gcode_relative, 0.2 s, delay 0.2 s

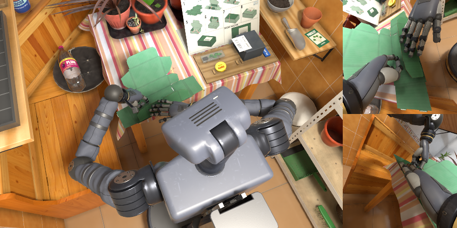R 398 -25 742, 18 30 -94, 46 82 35, 29, tips 55 104 75, 27 143 97, 4 153 102, -16 147 95, -43 126 80. L 496 109 782, -7 15 -99, -43 89 17, 0, tips 33 -78 94, 29 -111 121, 6 -40 64, -10 -38 59, -22 -37 55. Base. Camera -84 161 1880, 40 -16 -90, -38 -93 0

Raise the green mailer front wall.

T1 G91 G1 X-19.6 Y-0.2 Z-2.3 A1.9 B-0.7 C0.1 S28.8
T1 M100 (ring) -0.6 0.8 0.2
T1 M100 (little) 0.5 0.3 -0.8
